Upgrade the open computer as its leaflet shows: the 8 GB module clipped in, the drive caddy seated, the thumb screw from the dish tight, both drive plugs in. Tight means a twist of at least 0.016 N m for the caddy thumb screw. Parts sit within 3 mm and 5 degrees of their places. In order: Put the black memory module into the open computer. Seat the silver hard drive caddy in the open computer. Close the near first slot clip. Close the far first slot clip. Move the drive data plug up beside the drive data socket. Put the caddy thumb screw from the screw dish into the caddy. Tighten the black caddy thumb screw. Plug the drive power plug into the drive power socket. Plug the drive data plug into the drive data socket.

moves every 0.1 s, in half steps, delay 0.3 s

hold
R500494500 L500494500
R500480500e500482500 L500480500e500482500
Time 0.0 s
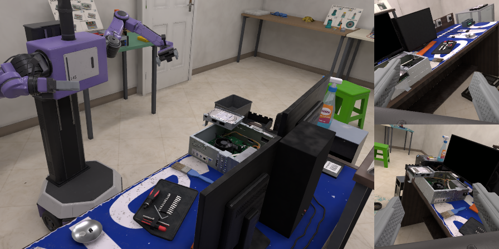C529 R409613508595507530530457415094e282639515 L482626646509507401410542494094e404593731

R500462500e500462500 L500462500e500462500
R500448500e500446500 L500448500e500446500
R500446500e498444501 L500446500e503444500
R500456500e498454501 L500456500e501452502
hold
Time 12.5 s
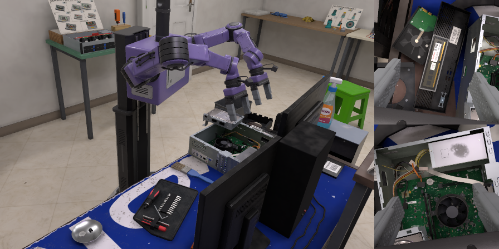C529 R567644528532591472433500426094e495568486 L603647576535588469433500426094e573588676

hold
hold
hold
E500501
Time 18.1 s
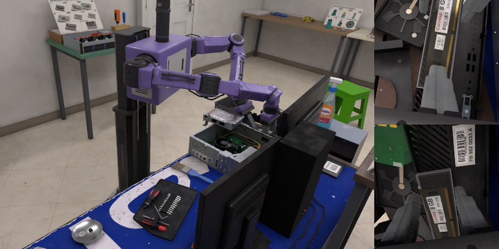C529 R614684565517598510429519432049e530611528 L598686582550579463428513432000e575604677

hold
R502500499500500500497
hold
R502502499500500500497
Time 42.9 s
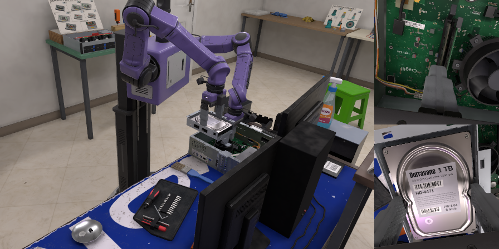C529 R535643513500600500566500575089e466542502 L564684550500600500433500425000e575591624

hold
hold
hold
L498500504
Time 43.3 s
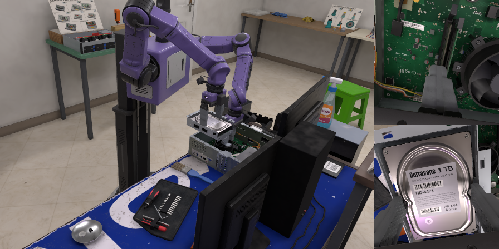C529 R535643513500600500566500575089e466542502 L564686550500600500433500425000e575592623

L492492509
L469484529
L444480549
L430488563
L433500560
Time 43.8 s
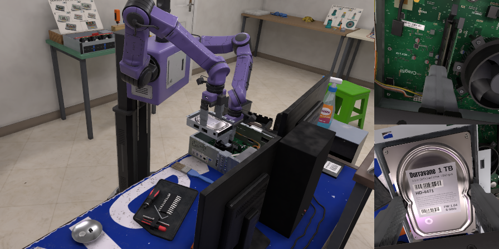C529 R535644513500600500566500575089e466542502 L564686550500600500433500425000e575591624

L452510543
L475514523
hold
L497506502
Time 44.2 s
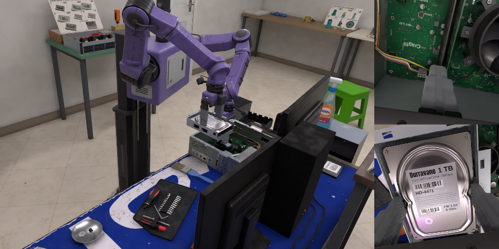C529 R535643513500600500566500575089e466542502 L555684558500600500433500425000e576588629

L500506500
L505506496500500500500
L510506490
L516506485
L518506484
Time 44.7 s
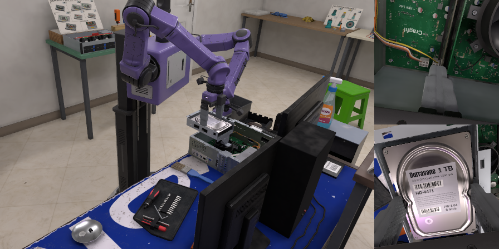C529 R535643513500600500566500575089e466542502 L552685561500600500434500425000e576588630

L514508486
hold
L505506496
L506500495
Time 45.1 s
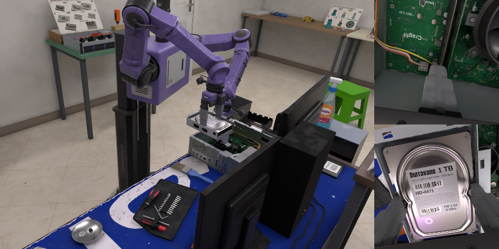C529 R535643513500600500566500575089e466542502 L554685560500600500434500425000e576588629

L511494491
L527488476
L542484462
L562484443
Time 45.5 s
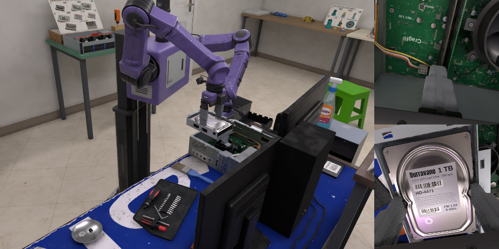C529 R535643513500600500566500575089e466542502 L555685559500600501434500425000e576589628

L576490432
L587496424
L589500422
L573508435
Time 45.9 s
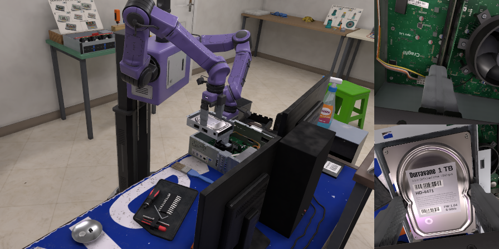C529 R535643513500600500566500575089e466542502 L559683555500600500434500425000e576589626

L554514452
L530518474
L516516488
hold
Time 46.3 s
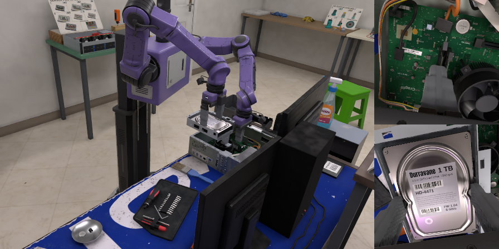C529 R535643513500600500566500575089e466542502 L574683541499600501434500425000e573594618

hold
L500506503
L495506507
L489506511
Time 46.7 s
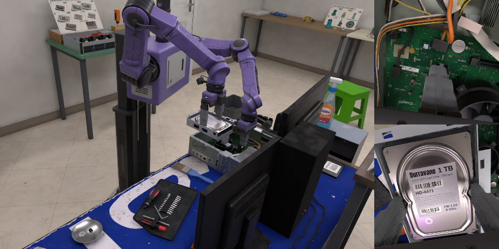C529 R535643513500600500566500575089e466542502 L578685538500600500434500425000e572597615

L482506516
L481506518
L484508515
hold
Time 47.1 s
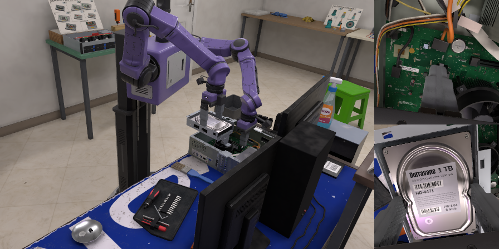C529 R535644513500600500566500575089e466542502 L578685538500600500434500425000e573596616

L495506507
L493498508
L493488513503500500500
L501466530509500495500
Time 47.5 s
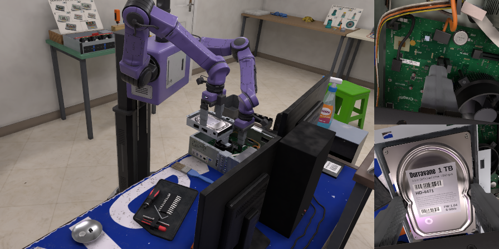C529 R535643513500600500566500575089e466542502 L575685540500600499434500425000e573595617

L516442549516500488500
L529426566521500481500
L534422575524500479500
L532434566522500480500
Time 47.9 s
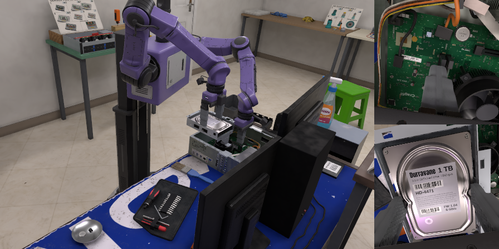C529 R535644513500600500566500575089e466542502 L575683542501600501434501425000e574594618

L525450551519500485500
L515470532
hold
hold
